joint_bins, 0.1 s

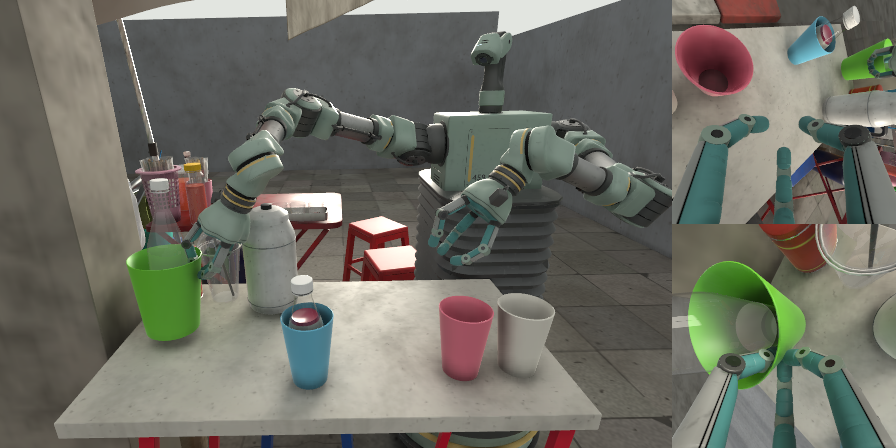R joints -51 120 28 70 -119 85 70, 484 -699 144, 1 -52 -86, -1 86 -52, 1, tips 0 -11 146, 6 4 144, -6 4 144. L joints 76 -3 -64 89 -136 87 -19, 487 -239 181, 14 -66 -74, 15 -72 67, 40, tips 0 28 147, 24 -14 146, -24 -14 146. Torso joints 233. Camera 1145 -437 459, -95 -1 -32, 0 100 -2

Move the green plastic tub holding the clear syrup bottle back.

127 127 128 130 127 127 130 0 128 128 128 128 128 128 128 128 128 128 128 128 128 128 128 128 72 128 128 128 128 128 128 128 128 128 128
